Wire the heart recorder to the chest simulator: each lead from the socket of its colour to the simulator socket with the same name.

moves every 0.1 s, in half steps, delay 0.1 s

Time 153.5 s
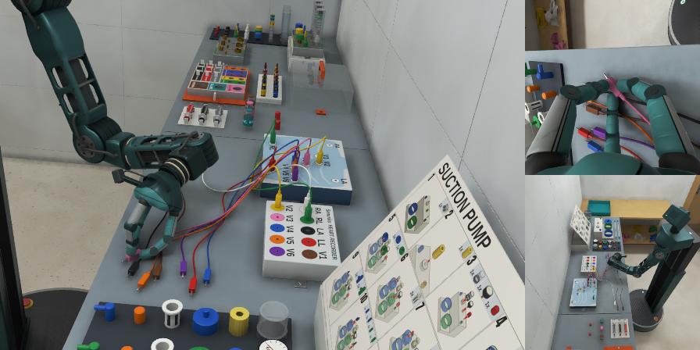C528 R452671479468582451547558567013t500487653i513508652m487507651e419644544

Rt500505500
R496514501t500503499i496498499m502499500
Rt500505497i493496497m505497498
R496508501
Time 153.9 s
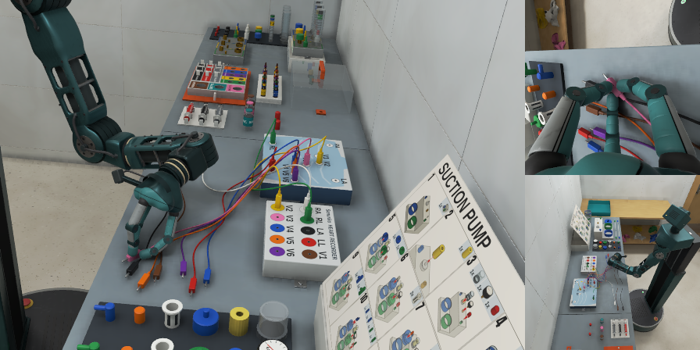C528 R452671479468581451547558567010t500491653i514508652m487507651e419645544

R496500501
R496490501i493496497m505497498
R498478500t500505497i492495496m507496497
R500468500t500504498i491495496m508495497
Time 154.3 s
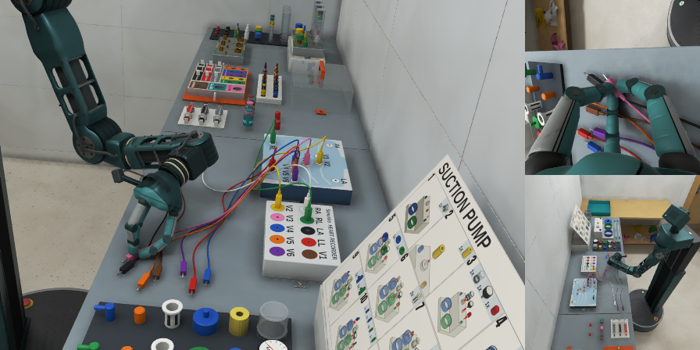C528 R452670479468582452546558568007t500494651i513507651m488507651e418645544

R500470500t500504498i490494495m509495496
R500482500t500504498i489494494m510494495
Rt500504498i488493493m511494494
Rt500505497i487492492m512493493
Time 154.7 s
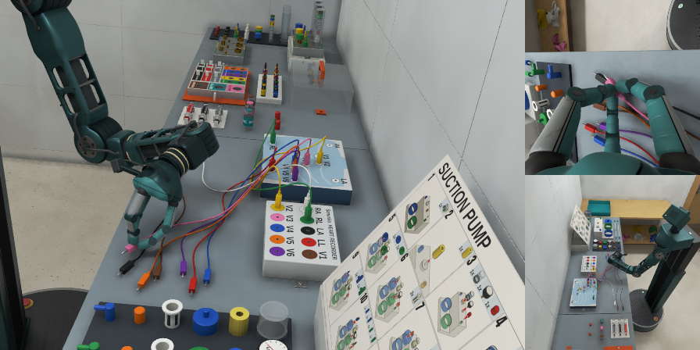C528 R452665479468582452546557568004t500496649i512507652m488507651e419644543

Ri486492491m513493492
R500498502t500505497i485491491m514492492
R507490503502500500500t500506497i484491490m515492491
R517480505506500497500i483490490m516491491
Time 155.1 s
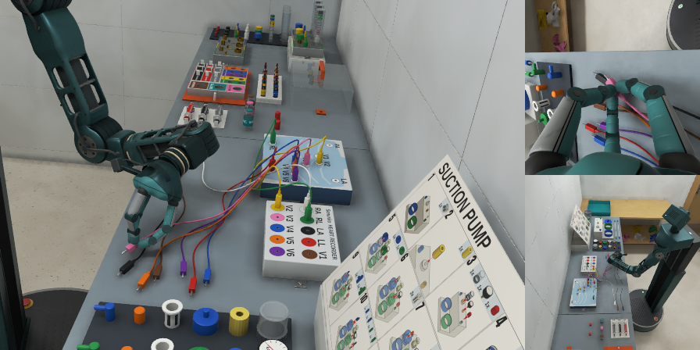C528 R452665479468582452546557568003t500498649i512507651m489507651e420644543

R528474508513498492500t500507496i482490488m517491489
R536472510520496487500i481489488m518490489
R547470513526496484500t500508495i480489487m519490488
R555470515527494481500i478488486m519489487
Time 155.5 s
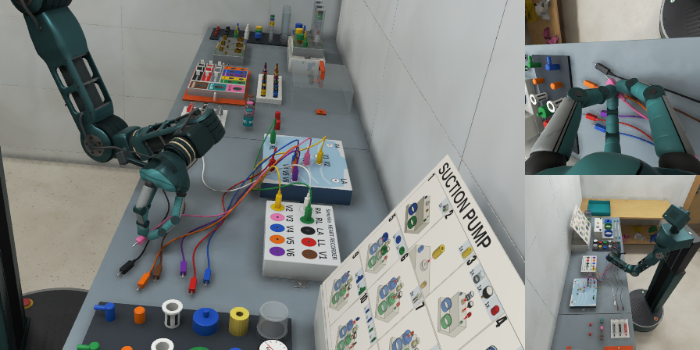C528 R457660481473587460548549573002t500499648i512507652m489506651e424642541

R562472520525486480500t500508495i477488485m520489487
R564474522521478478500t500508495i476487484m521489486
R565476524519474479500t500509494i476487482m523488484
R564480522519476479500i475486482m524488484
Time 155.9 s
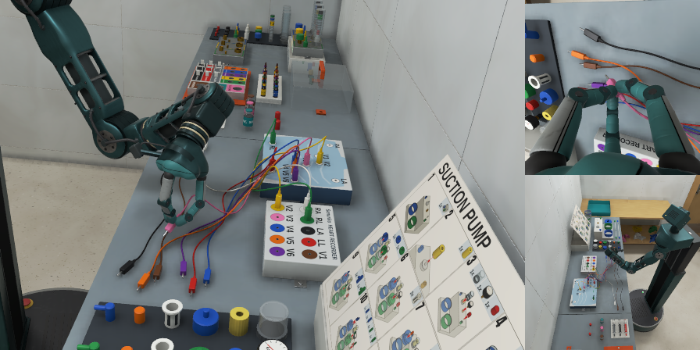C528 R470654485489596474546528585001t500500648i512507652m489506651e432637538

R566482521519478479500t500509494i474486481m524488483
R566484519520480476500i474486481m524488483
R564488520524484476500i474487481m524488483
R558490517526486475500t500508495i474487481m524488483
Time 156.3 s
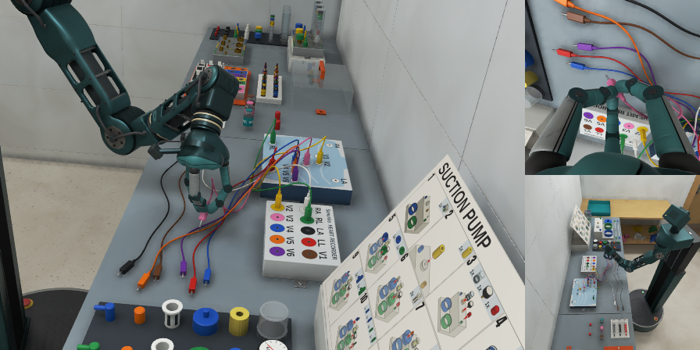C528 R485650490508599488534508594001t500500647i512507651m489506651e437633535

R551492516529488477500i474487481m524488483
R545494513529488481500i474487481m524488483
R540496512532490485500i474487481m524489483
R540498510535492488500i474487481m524489483
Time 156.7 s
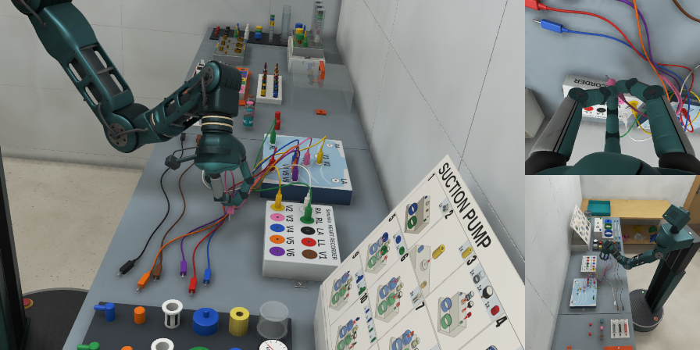C528 R497649494524597510524484596001t500500647i512507651m489506651e440629530

R538498510535494492500i473487481m525489483
R536500510536496496500i473487481m525489483
R536500510535502502500i473487481m525489483
R538502512532510507500i473487481m525489483
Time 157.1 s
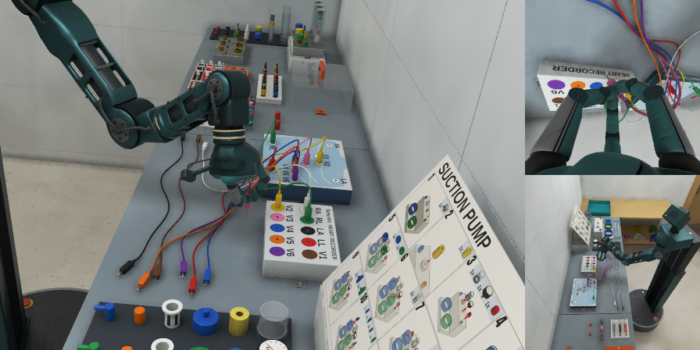C528 R505648497528589536518459589001t500500647i512507651m489506651e444622523

R539502514526520508500t500507496i473488481m525489483
R539506514521524507500i473488481m525489483
R537510516518516499500i473488481m525490483
R537514516517504491500i473488480m525490482
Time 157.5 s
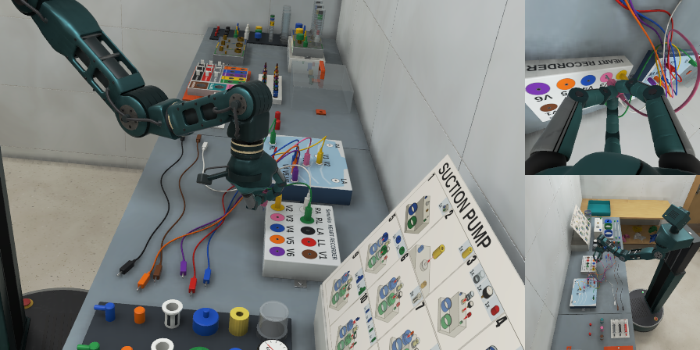C528 R514649500529582550530443576001t500500647i512507651m489506651e450613519

R529518514511500492500i473488480m525490482
R520518509505500495500i472488480m525490482
R509512507i472488480m525490483
R503504504i472488480m526490483
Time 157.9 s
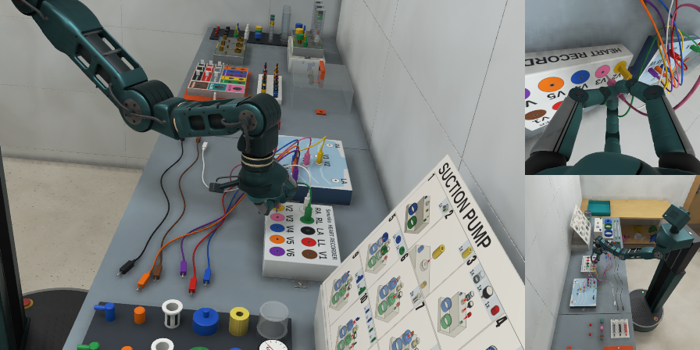C528 R520652503533576556529435570001t500500647i512507651m489506650e451610518

Ri472488480m526490483
Rt500506496i472488480m526490482
R500500498i472488480m526490482
R500504498i472488479m526491482
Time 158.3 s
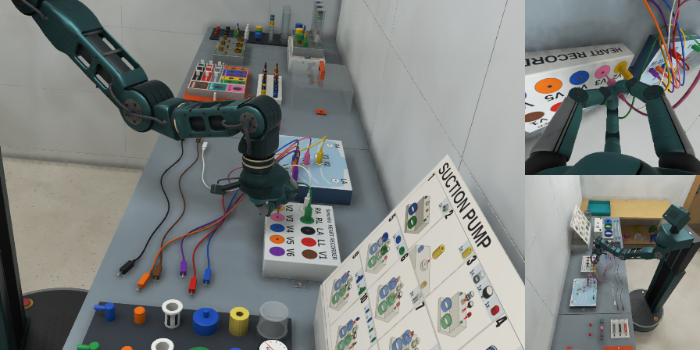C528 R520653504534576556529435570001t500500647i512507651m489506651e451611518

R499508496500498500500i472488479m526491482
R500510498i471488479m526491482
R500506498t500506497i471488479m526491482
R500506500t500505497i471488479m526491482
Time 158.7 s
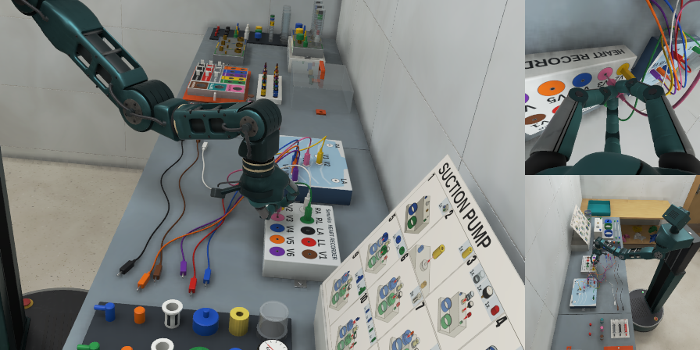C528 R521654503533576557528435570001t500500647i512507651m489506651e451610518

R500508500i471488479m527491482
R500510500i471488479m527491482
R500508500i471489479m527491481
R500506500i471489479m527491481
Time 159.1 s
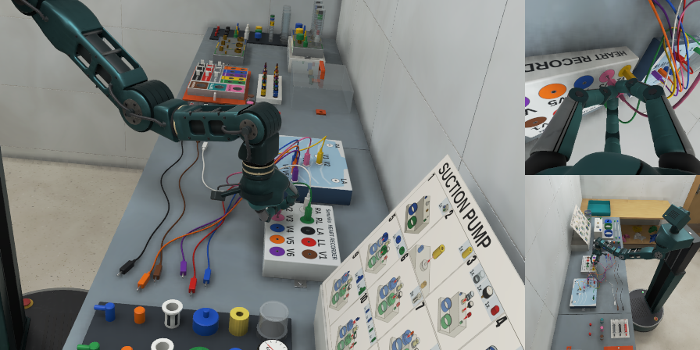C528 R521656503533575557528435570001t500500647i512507651m489506651e451611518

Rt500504498i471489479m527491482
Ri471489480m527491482
Ri471489480m527491482
R500506502i471489480m527491482
R500510502i471489479m527491481
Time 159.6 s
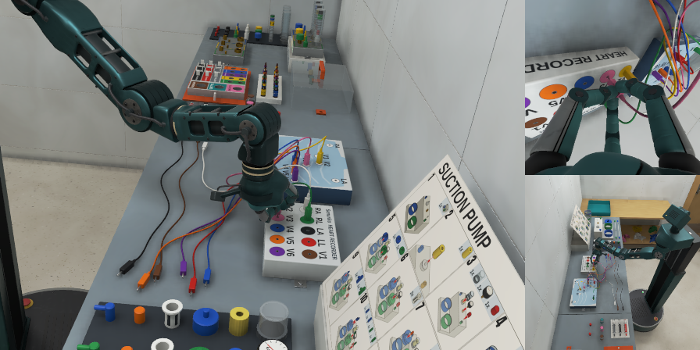C528 R520656503533575557528435570001t500500648i512507651m489506650e451611518

R501514504i471489479m527491481
R503518504i471489479m527491481
R503516504i471489479m527491481
R503520506t500503499i471489479m527492482
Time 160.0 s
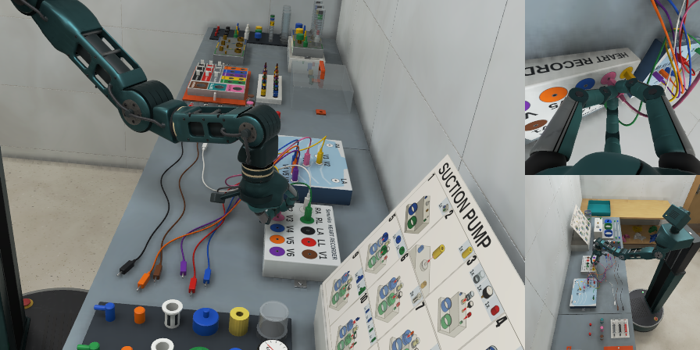C528 R521657503534575557528435570001t500500647i512507651m489506650e451611518

R503524506i471490480m527491482
R503526506i471490480m528491481
R503528508i471490480m527492482
R503522506t500510493i476486483m522487484
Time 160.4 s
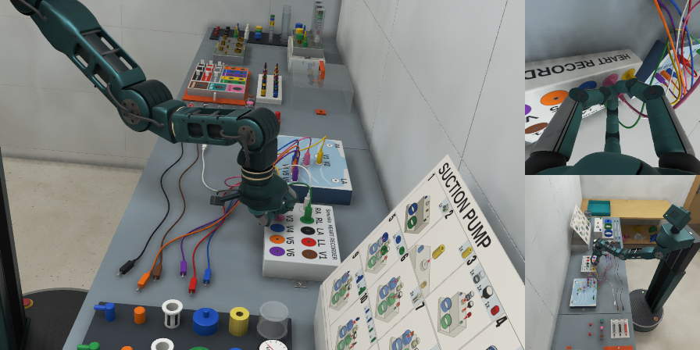C528 R521659503534575557528435570001t500500648i512507651m489506650e451611518

hold
hold
hold
R503514506
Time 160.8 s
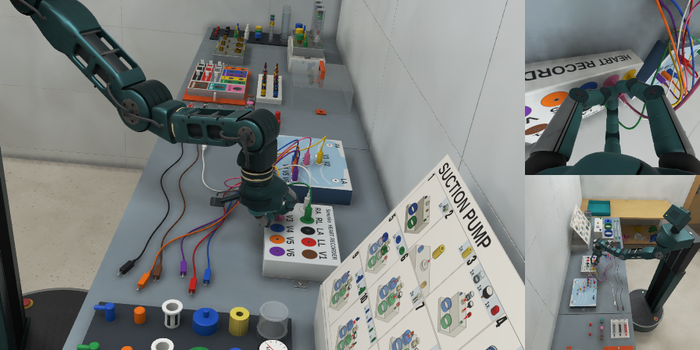C528 R521659503534575557528435570002t500501646i512507651m489506650e451611518

R501510504t500506496i481489488m517490489
R500504500t500502499i493496497m506496497
R500500498500500502500t500499500i501500500m501500500
Rt500498500m499500500
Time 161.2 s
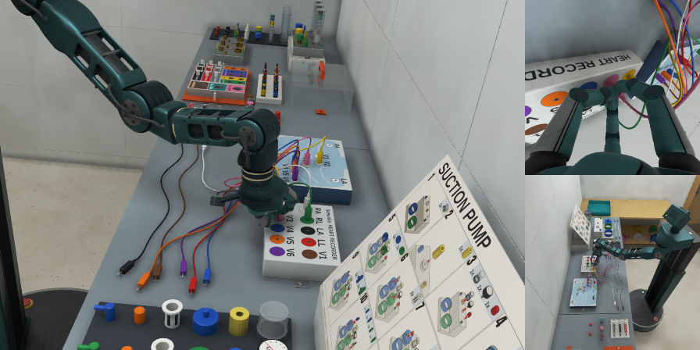C528 R521659503533575557528435570003t500501647i513507652m489507651e451611518

R500500500t500498500i501500499m499501499
Rt500497500i501501499m499501499
R500498500t500496501i503502500m497502500
R497496496m497502500
R495492493t500494501
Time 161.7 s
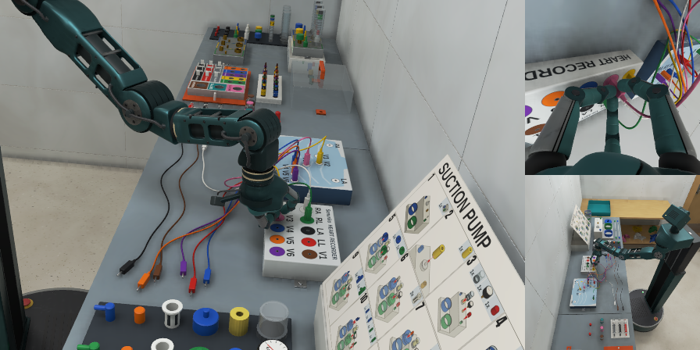C528 R520658503533575557528435570009t500497647i516509651m485508651e451611518

R489484486t500487503i504502500m495503501
R485474482502504500500t500486504i502501501m497502502
R475464484508512497500t500489504
R468460489515520493500t500494502
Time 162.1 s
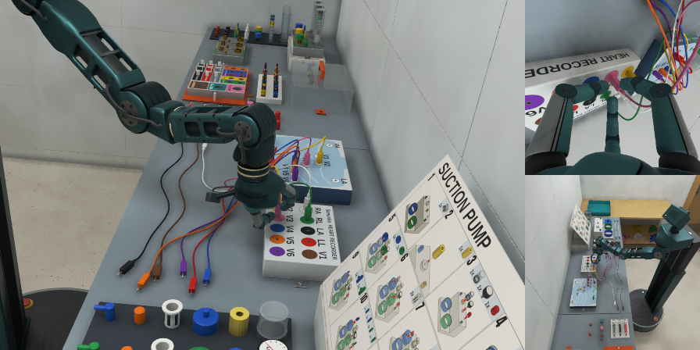C528 R518654500535575557530434569024t500483651i519511652m481511652e450611516

R464460500524524484500t500497501
R462466516532522472500
R461472533539526465500t500499500
R461476545545532464500
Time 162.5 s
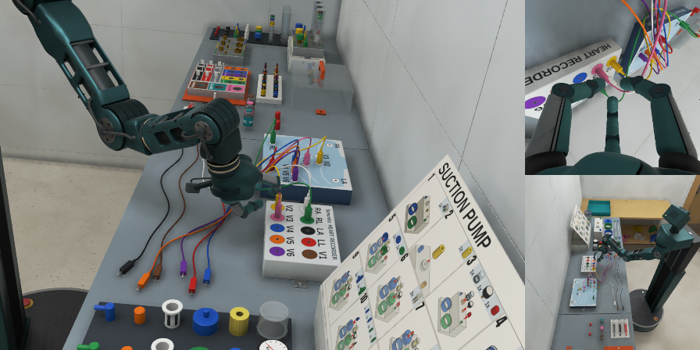C528 R511646501555557561529418550027t500479652i519511653m481511653e440620515

R460482555550538473500
R465486560552542485500
R470488562554544495500
R472490561555544503500
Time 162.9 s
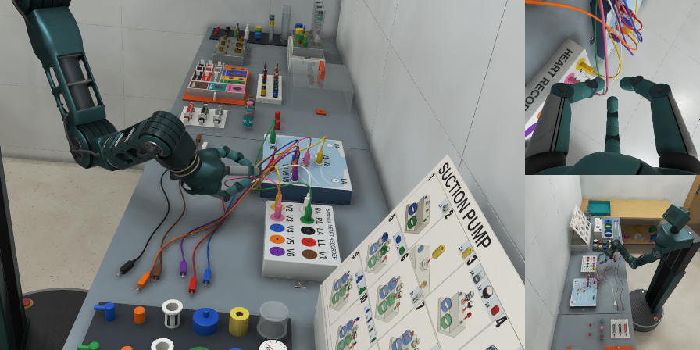C528 R504641513579525555524403510027t500478652i519511653m481511653e422637523

R470494566557540513500
R473496567558536519500
R473498571558532523500
R470498578558530529500
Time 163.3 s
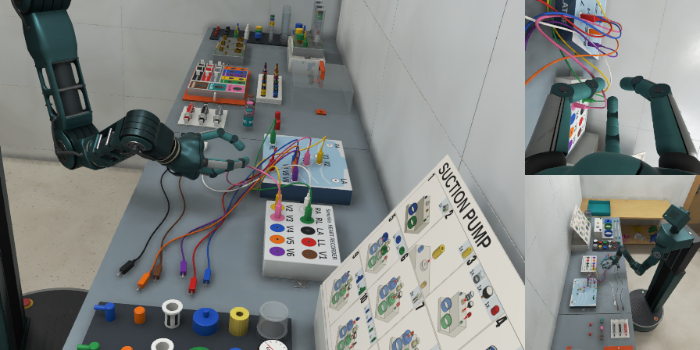C528 R498639527592515537529412463027t500478652i519511653m481511653e410646537

R470500586557524535500
R469502594557516539500
R468506599554512544500
R469508596551508548500
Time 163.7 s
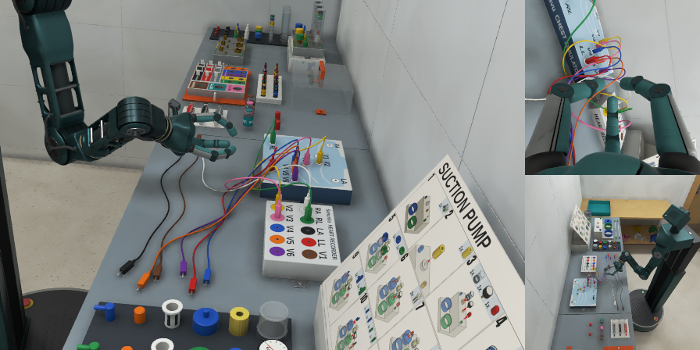C528 R491639546592526530539444427027t500478652i519511653m481511653e401649548

R471510594547502553500
R475512591542498556500
R478514585536496559500
R481516580533496563500
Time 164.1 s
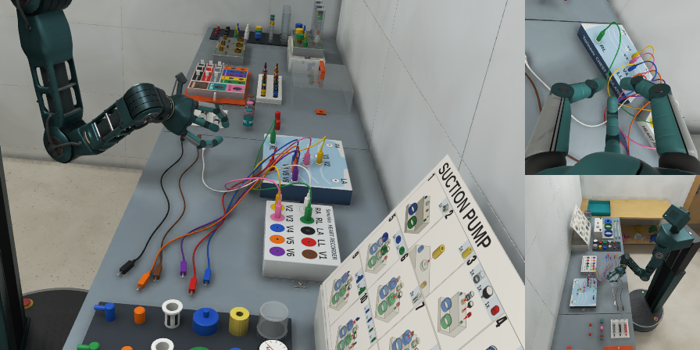C528 R485642566578549540551488415027t500478652i519511653m481511653e399650551

R481518578527494566500
R479520583519490568500
R480522586511486567500
R480526588505484568500
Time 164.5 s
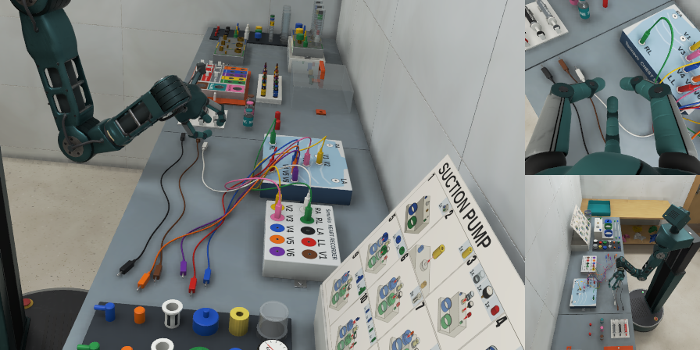C528 R479647584545571553551529419027t500478652i519511653m481511653e408648551

R479534591499482567500
R479538591499478565500
R481540582498478559500
R485540571496480549500
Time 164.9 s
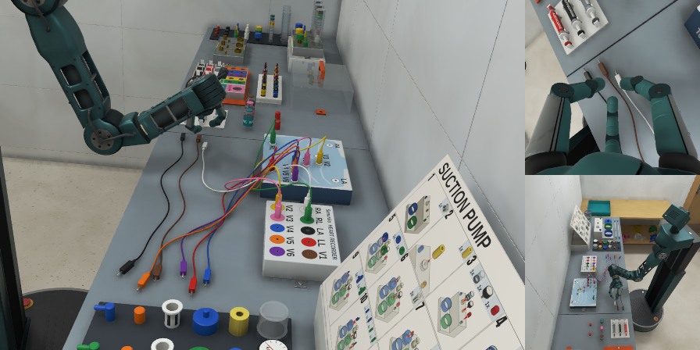C528 R473654603499583556542552425027t500478652i519511653m481511653e421645556

R485542559498486535500
R487542547498492523500
R489538532500498512500
R493530519
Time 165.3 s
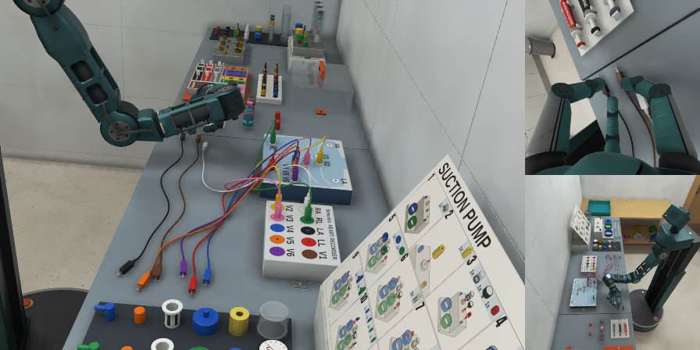C528 R470663615473581553536559428027t500478652i519511653m481511653e428641562

R497518509
R500506502
hold
hold
R500508502498502498500
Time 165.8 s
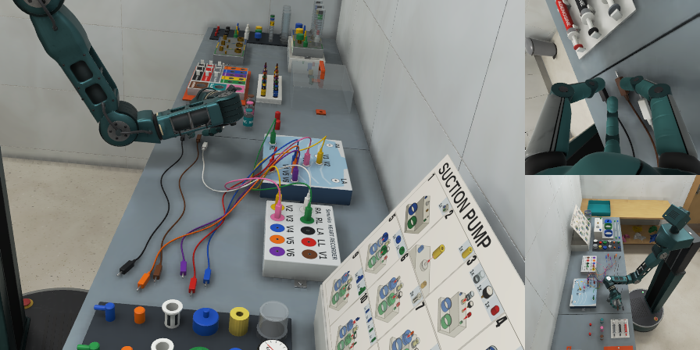C528 R469666617473580554535560428027t500478652i519511653m481511653e427642563

R501516504
R500520502500502498500
R500520500t500502500i497498500m503498500
R500518500t500504500i495497500m505497500
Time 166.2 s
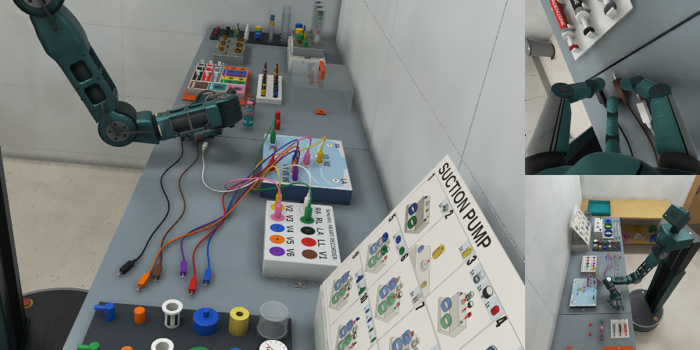C528 R469669618475581553535559427027t500478652i519511653m481511653e426642563

R500514500
R500512500t500504500i496498500m504498500
Rt500504501i501501501m498501501
R500512502t500504501
